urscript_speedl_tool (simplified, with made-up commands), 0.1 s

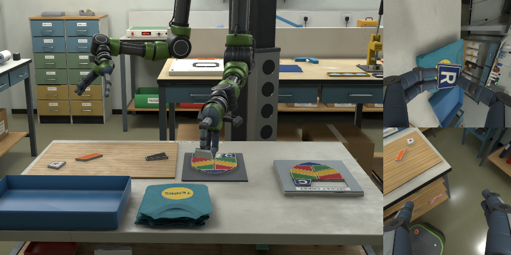R -399 438 2062, -31 76 -57, -86 2 51, 126, tips 0 -75 146, 12 74 147, -12 74 147. L 31 458 1354, -23 71 -66, -20 -70 -69, 30, tips 0 24 129, 12 -23 131, -12 -23 131. Base. Camera 1435, 0 27 96, 100 0 0

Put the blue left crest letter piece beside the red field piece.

right: speedl(in_tool([0.000, 0.000, 0.000, 0.00, 0.00, 0.00]), a=5)
right: rq_move(0)
right: set_thumb([0.000, 0.000, 0.000])
right: set_index([0.000, 0.000, 0.000])
right: set_middle([0.000, 0.000, 0.000])
left: speedl(in_tool([0.249, -0.011, -0.007, 0.16, 0.13, 0.02]), a=5)
left: rq_move(225)
left: set_thumb([0.000, 0.000, 0.000])
left: set_index([0.000, 0.000, 0.000])
left: set_middle([0.000, 0.000, 0.000])
set_base([0.000, 0.000, 0.00])
